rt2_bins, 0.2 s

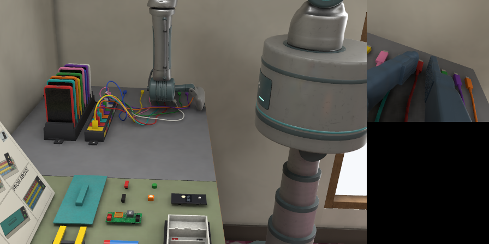R 443 -317 21, -9 -94 -33, -99 6 10, 17. Base. Camera 444 1160 539, -4 -91 -40, -100 2 4

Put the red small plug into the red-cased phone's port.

0 130 127 128 127 127 124 207 128 128 128
